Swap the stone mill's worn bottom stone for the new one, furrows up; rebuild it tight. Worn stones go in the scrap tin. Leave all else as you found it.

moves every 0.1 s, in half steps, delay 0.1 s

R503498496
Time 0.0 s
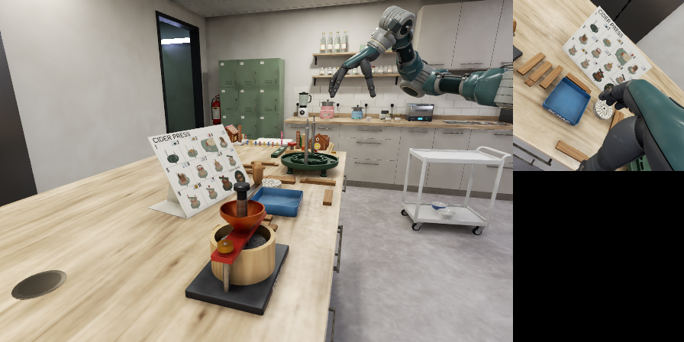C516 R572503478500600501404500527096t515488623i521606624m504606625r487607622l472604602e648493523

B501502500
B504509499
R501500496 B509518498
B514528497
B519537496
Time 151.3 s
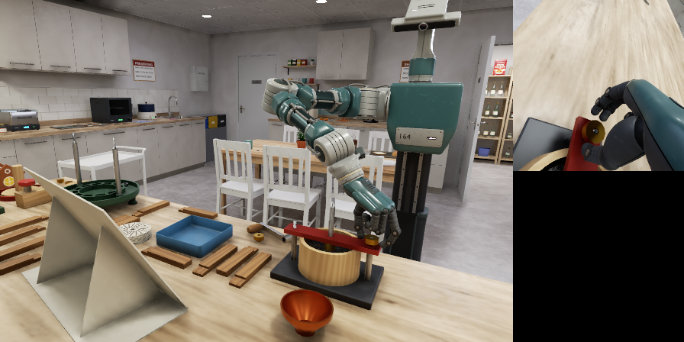C513 R562577417500600499571499430039t515520625i524574625m507574625r490541565l478539558e515502503

R502502502500556502500l501500501
R502498502500550502500l501500501
R502498502502544500500e532436476
R502498502502540500500e510484492
R502500502500540500500e484532510
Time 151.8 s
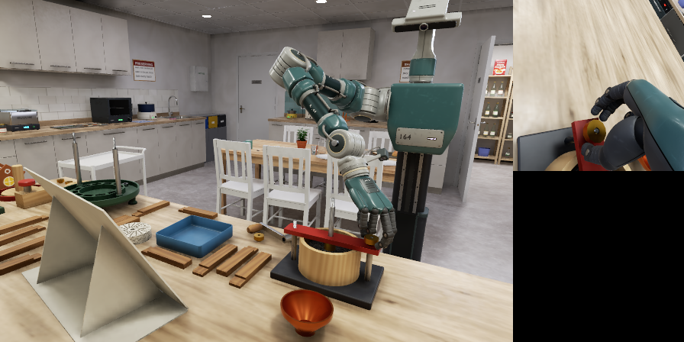C513 R563577417500600500536500407039t515520625i524574625m507574625r490541566l479539559e521482499

R502502502498540502500e474554516
R502498498498540502500e478558512
R504498498500556502500e486562500
R504498500500582502500
R502498500500604502500
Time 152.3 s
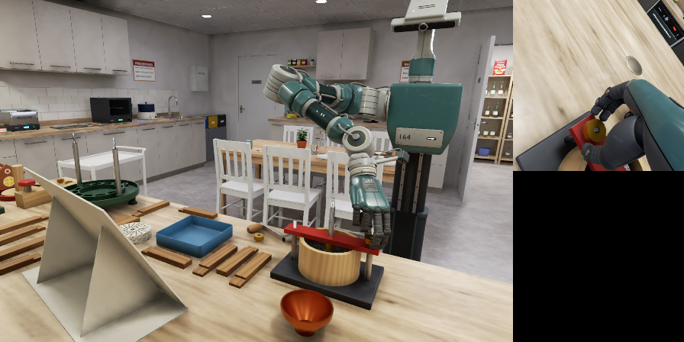C513 R562577417500600500486500401039t515520625i524574625m507574625r490541566l479539559e517495500

R504498498500618502500e540520426
R502500498500624504500
R502500500500626504500e564518410
R502500502502626504500e570516414
R502498502502626504500
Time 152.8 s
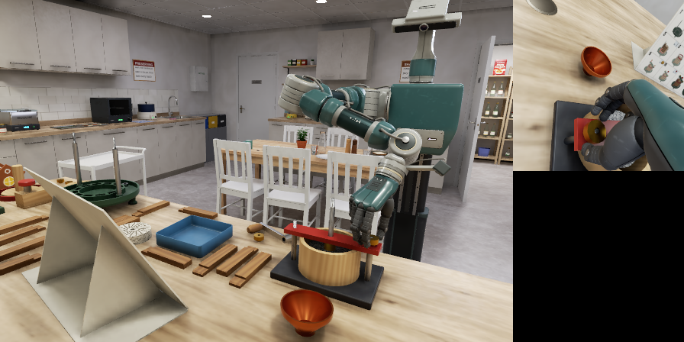C513 R563577417500600499411500454039t515520625i524574625m507574625r490541566l479539559e526500485

R504498500502626502500e564532436
R504498502502626502500e560530446
R504498502502612502500
R504500502502576502500
R504500502500544502500
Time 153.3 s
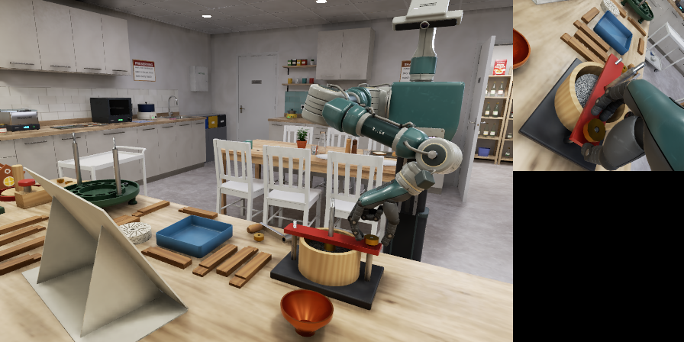C513 R563577417500600501418499557039t515520625i524574625m507574625r490541566l479539559e542508469

R502498502500530502500
R502498502500528500500
R502500500500526500500
R504500500500526500500
R508502502500526500500
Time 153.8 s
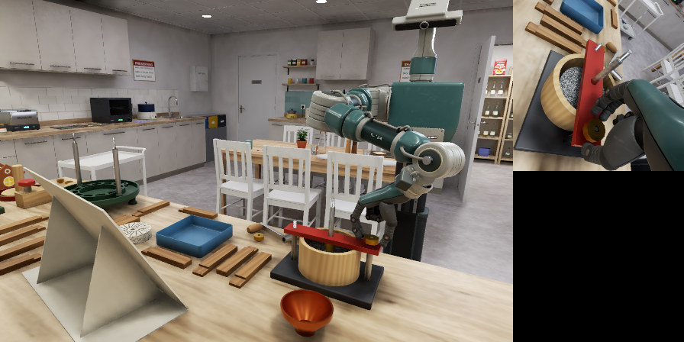C513 R563577417500600501433499574039t515520625i524574625m507574625r490541566l479539559e544510468

R504500504500528500500
R500498502498526502500
R500500504496518504500
hold
hold
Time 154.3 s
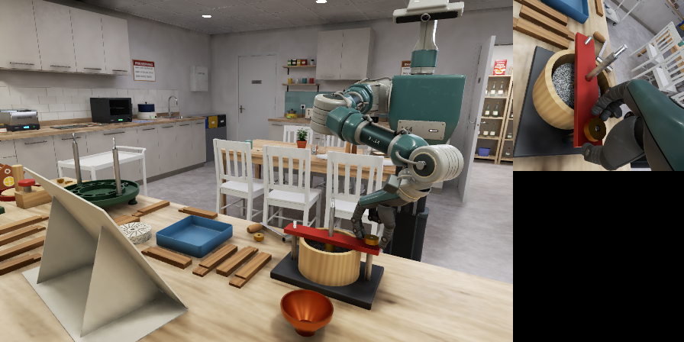C513 R562578417502600504443498582039t515520625i524574625m507574625r490541566l479539559e546512468

hold
R504496504
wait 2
R502500502502494498500t500505500i500496500m500496500
R500502502506488496500t500506500i500491500m500495500
R500502502504488496500i500495500m500495500e506488494
R502500500502484498500t500505500i500495500m500495500
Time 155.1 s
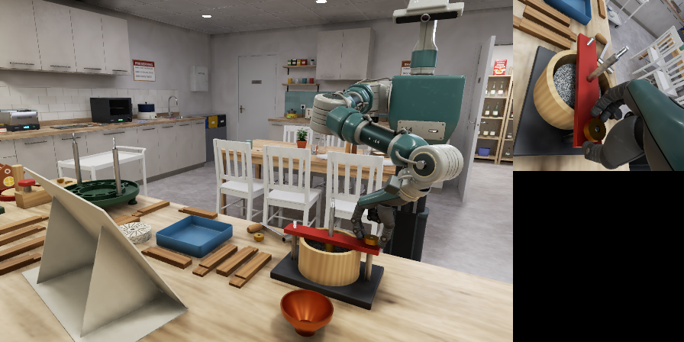C513 R562578417503600505439498580032t515523625i524570625m507571625r490541566l479539559e546512468

R504498500500448500500t500504499m500498499e494472502
R504502502500408500500t501519494i499490497m499491496r500500498l500500498
R504500504500384500500t503534486i498483494m499484493r500500497e466454520
R502500506500378500500t503538482i497482493m499481492l501500497
R500498506500378500500t502536483r500500497e448454542
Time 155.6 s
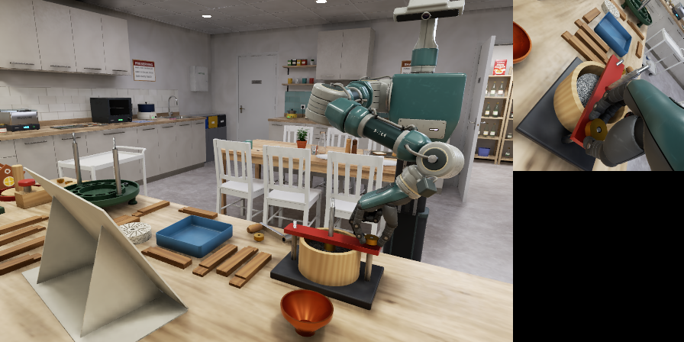C513 R563578417500600507406498535021t517529624i524564625m506566624r490541565l479539558e542504469

R498500506502380498500t501536484r500500497l501500498
R498500506502380498500t500533486i498485495m500484494l500500498e440458560
R498500506500378498500t499528489i499487496m500487495r500500497l500500498
R496502506498378498500t497524491i499490497m500490496l500500498e436468582
R496502506500378498500t496520494i499492498m500492497r500500497l500501498
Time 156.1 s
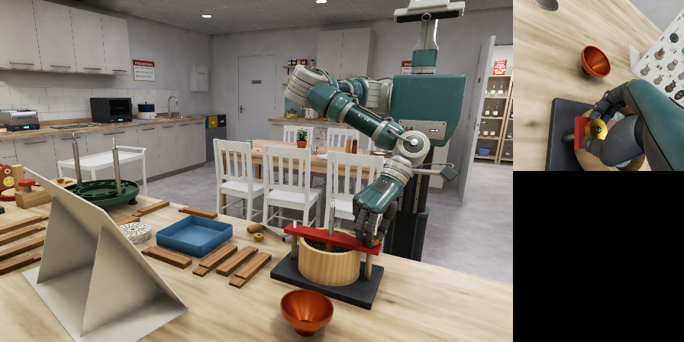C513 R563578417494600504425498434021t518529624i524563625m506565625r491540561l479539555e528494482

R496502506500380498500t496516495i499494498m500493498l500501498e450472582
R494502504500386498500t495514496i499494499m500494498r499501497l500501498
R494502502498420498500t495513496i499495499e486468536
R494502500498458498500t495514496i499493499m500493498l500501499
R494502500500482498500t496517495i498492498m500491497r500502499
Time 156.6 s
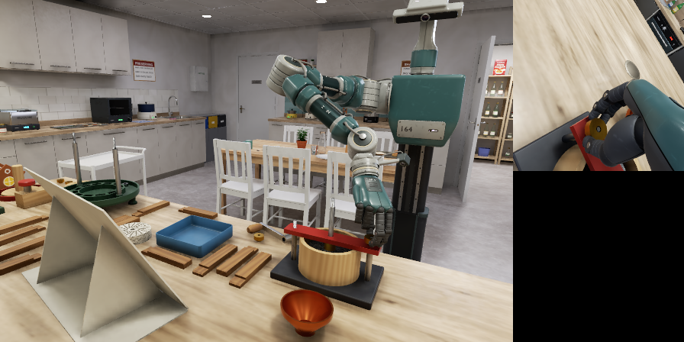C513 R563577418493600497511497401022t517529624i524565625m506567625r490541557l479541552e518486499

R494502498500486500500t497519494i498491497m500490497
R494504500500486500500t497518494i498492497
R494502500502486500500m500491497
R494502498502488500500
R494504498500488500500t497520493i499491497m500489496
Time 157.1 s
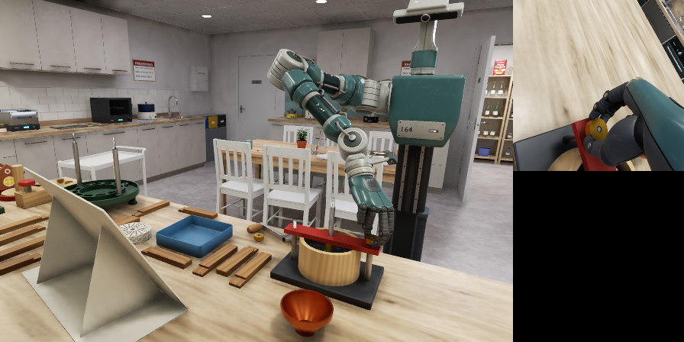C513 R563577418495600495528497404022t516529624i524564625m506567625r490543556l478541551e519482499

R494502498500488500500t497522493i499490497
R494502498500486500500t497523492m499488496
R494502498502488502500t498523492i498490497
R494504498502488500500
R494504498500488500500t498522493
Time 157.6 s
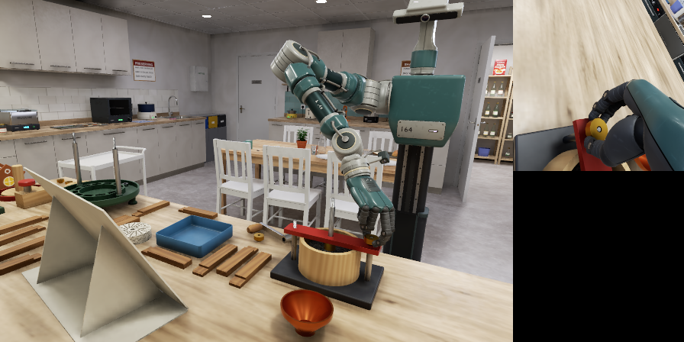C513 R563577418495600495540497408021t516529624i524564625m506567625r490543556l478541551e522477496

R492502498500486502500e516484486
R492502498500486502500e500504498
R496504496500484500500t497519493i498491497m500489496e474538518
R498504498500474500500t497519494m500490497
R498502498502466498500t497518494i499492498e440612554
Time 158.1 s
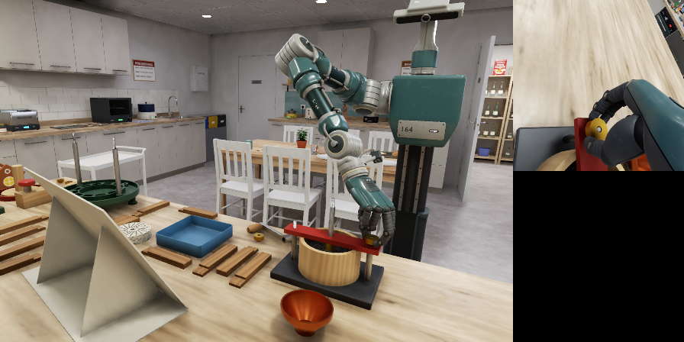C513 R563577418495600494552497415021t516529624i524564625m506566625r490543556l478541551e523475495

R498500498502464498500t498521493e454612546
R498500498500464498500
R498500498500464500500e486574516
R500500498500462498500t497519494
R498500496500446498500
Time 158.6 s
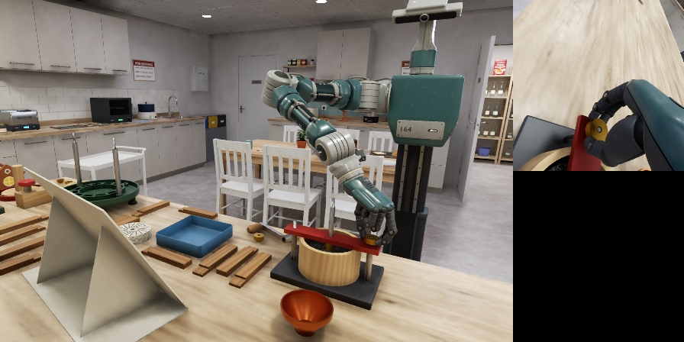C513 R562578418497600493575498434021t515528624i524563625m506567625r490543556l478541551e514498504

R498500496500420498500t497518495i498493498m500491497
R498498496498400498500t498517495i499494498e532546440
R498498494498388498500t498516495
R498498494500382498500i499494498m500492497e565520402
R500498494502378498500
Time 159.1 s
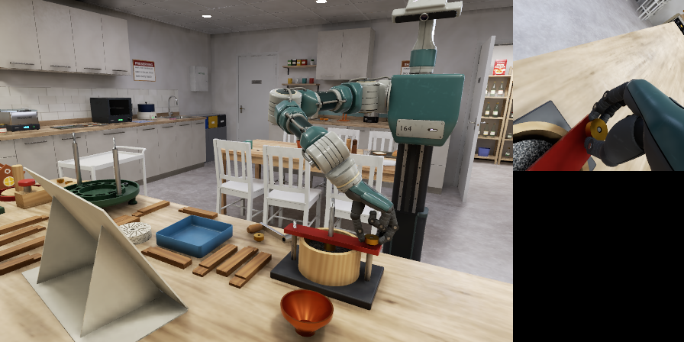C513 R562578418502600493600498499022t515528624i524564625m506567625r490543556l478541551e519510495

R500498492500378498500t498517495i498493498m500490497e589504398
R502496494500378498500t498518494i498491497m500489496e591498408
R504496494500378500500t498520493m499488495
R504496496502378500500e580490436
R504496498502396500500t499519493
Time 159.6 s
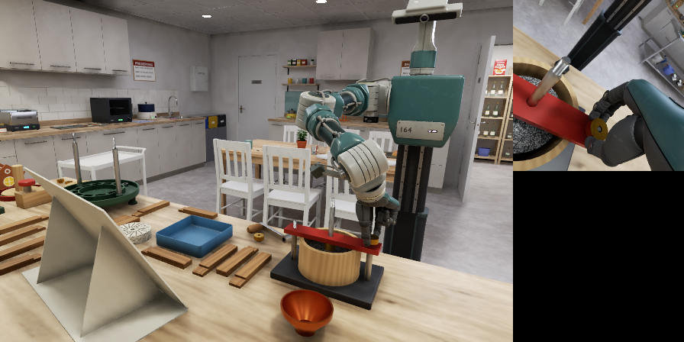C513 R561578418507600498549498587022t514529624i524564625m507568625r490543556l478541551e539511472

R506496500502440500500t500521493i498490497m500487495
Rt501522492i498489497m500486495
Rt501523492
Ri499490497
Rt500514496i499494498m500492497
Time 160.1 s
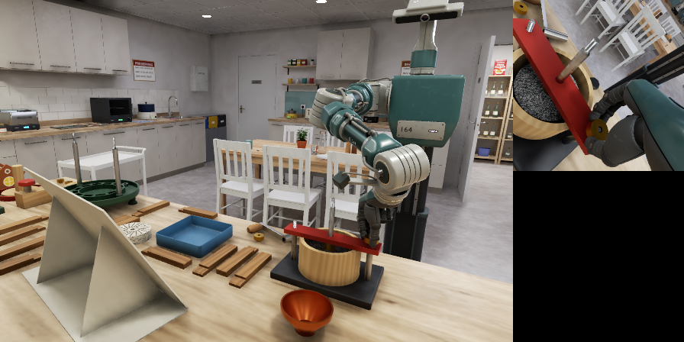C513 R561578418507600502503497600021t514529624i523563625m507567625r490543556l478541551e546509467

Rt500502500i500499500m500499500
Rt500499500i500501500m500501500
R506498502500504500500t500499500i500502500m500502500
R504498502500522500500t500499500i499502500m500502500
R504500502500564502500t499498500i499503500m500503500e480508516
R504500502500602502500t499493500i500507500m500506500r500499502l500499501
R502500504500620502500t500494500i500508500m500503500r500497503l501497503
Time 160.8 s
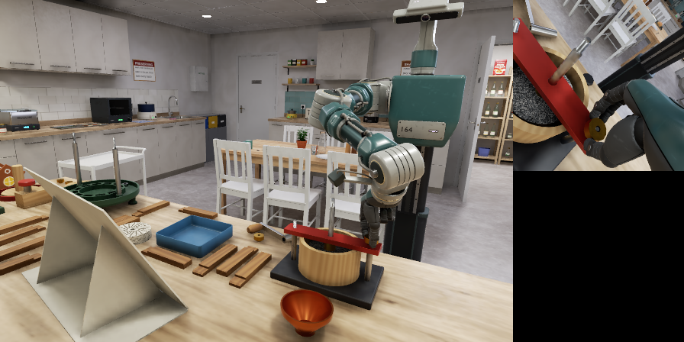C513 R562578418507600501522497597028t515526624i523567625m507570625r490543556l478541551e544510468

R502500504500622500500i500507500r500498506l500498505e420510574
R504498506500622500500i500502500r500499504
R506498504500622502500r500500503l500500502e417494596
R508498504500622502500r500500502l501500502
R508500502498620502500m500501500r500500502e437478594
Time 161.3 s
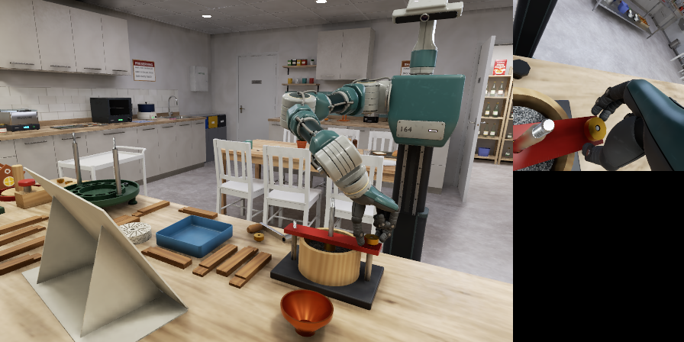C513 R562578418504600495596498529039t514520624i524575625m507573625r490540562l478539556e525511487

R508500502498612500500r500500502e454470578
R506500502498602500500r500500502l500500502e468456560
R506500500498580500500r500500502
R504500500498556502500
R504500500500542502500e502454500
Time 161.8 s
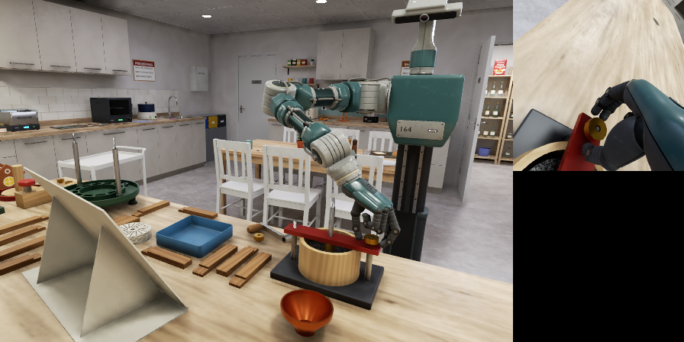C513 R562578418498600493581497441039t514520624i524574625m507574625r490540565l479539559e514502504

R502500500500540500500e510440488
R502500502500540500500
R502500502502538502500
R504500504502538502500e512464488
R506500502500542500500e494516508
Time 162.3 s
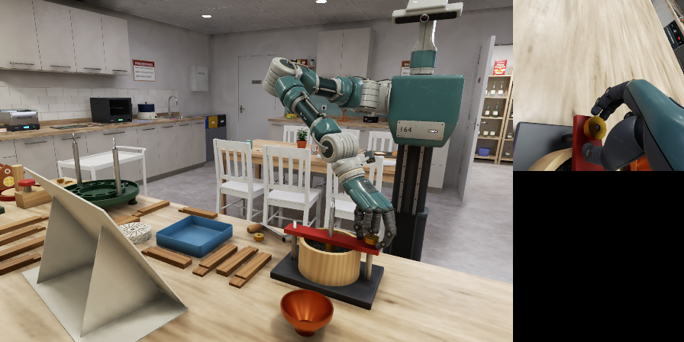C513 R562578417496600494556497417039t514520624i524574625m507574625r490540566l479539559e517486501

R504500502500546500500e478558524
R502498500500546502500e478572524
R502496498498546502500e486570514
R504500498498550502500
R502500496500572502500
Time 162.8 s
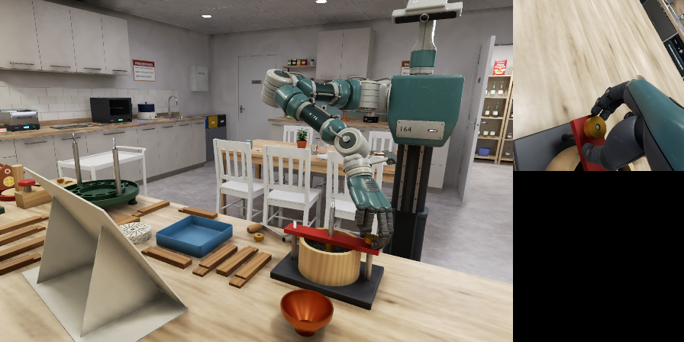C513 R562578418494600497522498402039t514520624i524574625m507574625r490540566l479539559e514497505

R504502498500594502500
R504498498500612502500e536534430
R504498498500618504500
R502496498500622504500e563516406
R502494498500622504500
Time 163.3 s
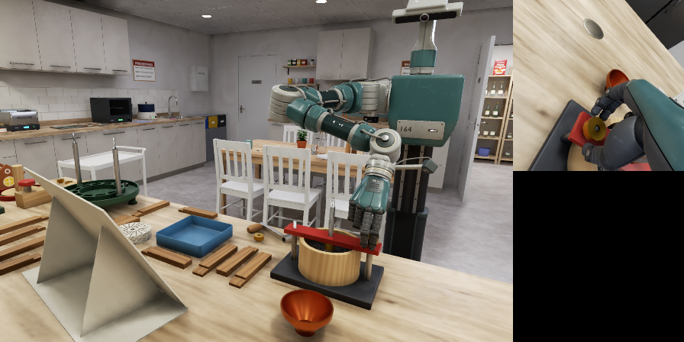C513 R562578417494600502444498417039t514520624i524574625m507574625r490540566l479539559e520508493

R502498500502622504500e572512418
R502500502504622502500e576488422
R502498500502622502500e572476430
R502496500502622502500e570470438
R502498502502622502500e562472452
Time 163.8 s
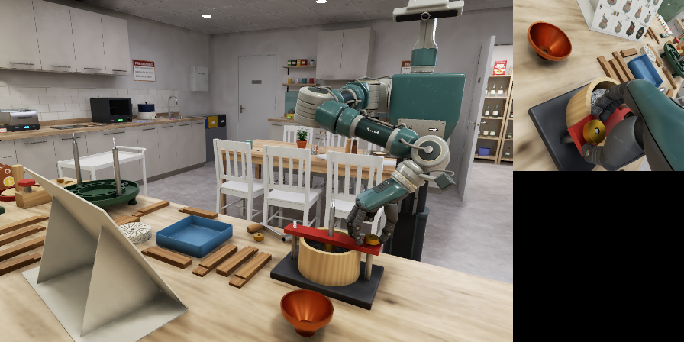C513 R562578417499600507400498510039t514520624i524574625m507574625r490540566l479539559e538507473

R500492500500620502500e554470462
R502496500500584502500e536488476
R502498500500538502500
hold
hold
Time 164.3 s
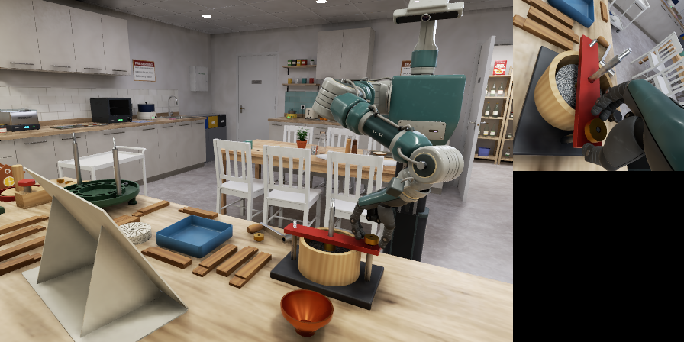C513 R562578417504600506438497579039t514520624i524574625m507574625r490540566l479539559e548503466

Rt501502500i500499500m500498500
Rt501505500i500493500m500495500
R504500500500496500500i500490500
R504500502500488500500t500505500i500495500m500495500
R504500502500448498500t500504500i500496500m500495500
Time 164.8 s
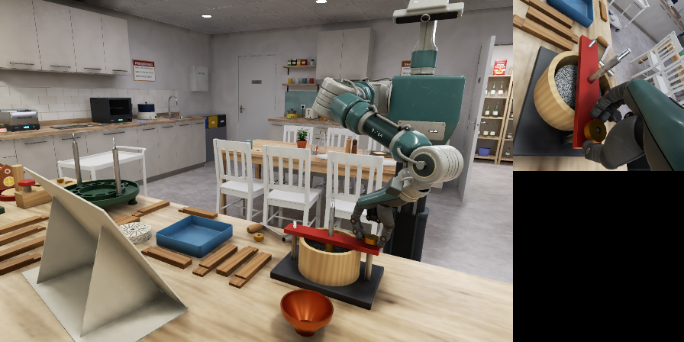C513 R562578417503600506437497577029t515524624i524567625m507570625r490540566l479539559e548503466

R502498502500408498500t500504500m500495500e482464512
R502498504500384498500t500507498i500496499m499497499
R502500504500380500500t501525492i498488496m499490495r500500498l500501498e466448528
R502502504500378500500t502539483i497482493m499484492r500500497l501500497e450470542
R500500504500378498500t501535485i498485494m499486493l501501497
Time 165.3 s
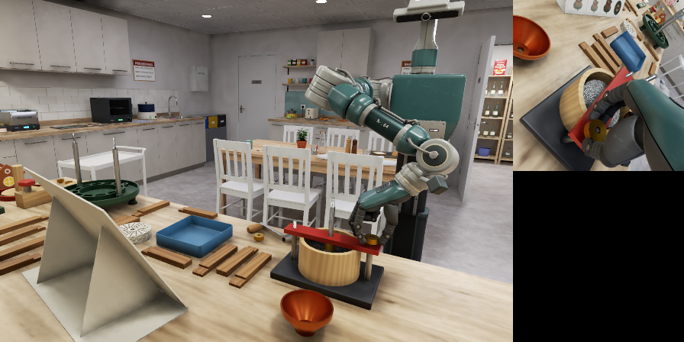C513 R562578417499600507401498514023t517526624i524564625m506565625r490540565l478539559e543494469

R498500506500378498500t501534486i498484495m500485494r500500497l501501498
R498500506500378498500t500532487m500486494r500500497l501501498e434470572
R498500506500380498500t499529489i498486496m500488496l500500498
R498502506500380498500t498524492i498489497m499490497r500500497l500500498
R498502506500380498500t497519494i499491497m500492497l500500498e438502588
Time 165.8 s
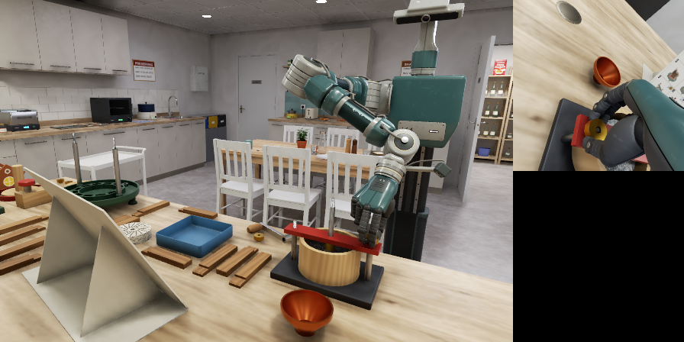C513 R563577417493600502440498420021t518528624i524563625m506565624r490540561l479540555e527488485

R496502504500386498500t496514496i499494498m500495498r500501497l500501498
R494502504498420498500t496510497i499495498m500496498l500501498e480480542
R496502502498458498500t496509498i499495499m500496499
R496502500500480498500t496512497i499492498m500493498r499501499l500501499
R496502500502486500500t498519494i498489497m500490497
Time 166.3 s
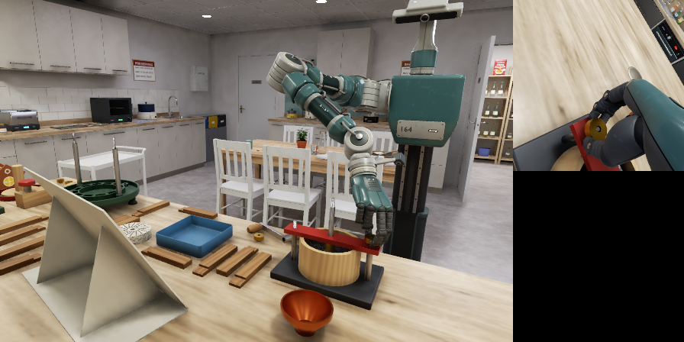C513 R563577418493600496516497401023t516528624i524565625m506567625r491541557l478541552e519485499

R494502500502486500500t499524492i498488496m499488496r499501499
R494502500500486500500t499522492m499489496r500502499
R494502500500486500500t499521493i498489497
R494502500500488500500
R494502498502488500500
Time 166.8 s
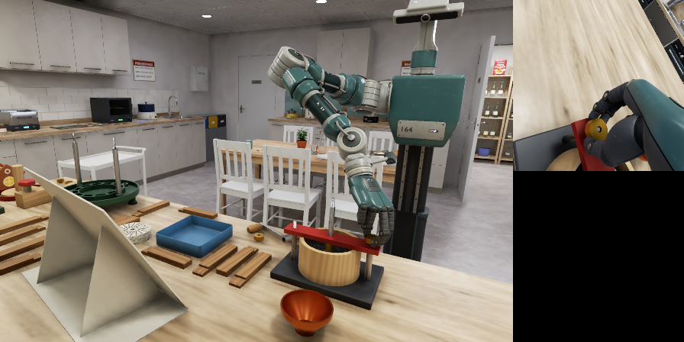C513 R563577418495600495530497405022t516528624i524564625m506566625r490543556l478542551e520481499

R494502498502488500500t499519494m500490497
R494502498500486500500t499518494i499490497
R494502500500486500500m500491497
R494502500502486500500t498517495i499491497e526470478
R494502498502488502500t498516495m499491497e514486486
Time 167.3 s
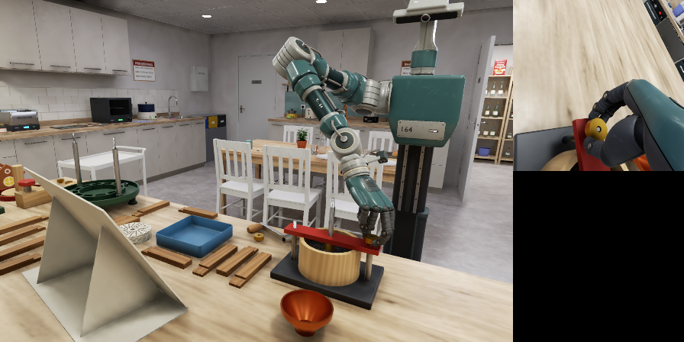C513 R563577418496600494543497410022t516528624i524564625m507567625r490543556l478542551e524475496

R494502498500488502500e496508500
R498504498500482500500m499492497
R500502498500472500500t498517495m500491497
R500500500500464498500t499519494e442614554
R498500500500462498500t500522493i498490497m500490497e456612546
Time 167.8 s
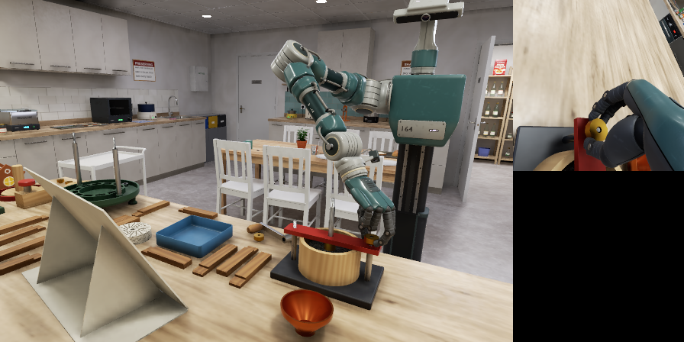C513 R563577418496600494557497418022t515527624i524563625m506566625r490543556l478542551e520480498

R498500500500462500500
R500500498500462500500
R500500498500458498500t500520494
R498498498500438498500
R498498498500416498500t500519494i498492497m499491497e520558460
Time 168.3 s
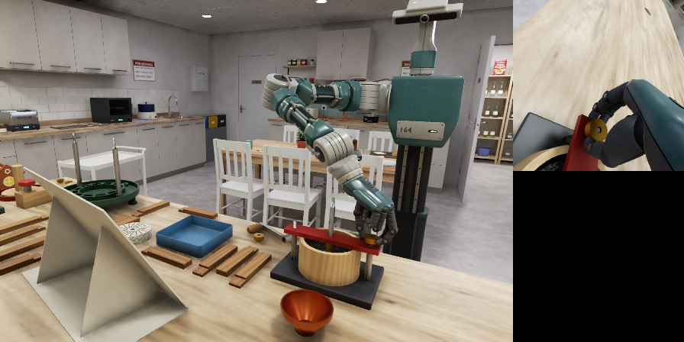C513 R562577418498600492581497442022t515527624i524563625m507566625r490543556l478542551e514500504

R498498496500396498500t500518495m499492497
R498498496500386498500t499517495i498492498e554530410
R498498494500380498500m500492497
R500496494500378498500t499518495i498490498m500491497e583508394
R500496494502378498500i498489497
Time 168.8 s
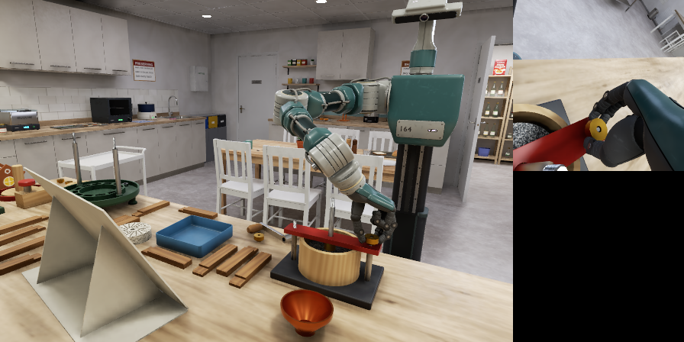C513 R562578418504600493597498526022t516528624i524564625m506567625r490543556l478542551e524510488

R500496494500378500500t499517495e592496411
R502496496500378500500t498515496i499490497
R502496496500378500500t498513496i499491497m500492497e574486442
R504496498502408500500t498512497
R504496500502454500500t499511497i499493498m500493497
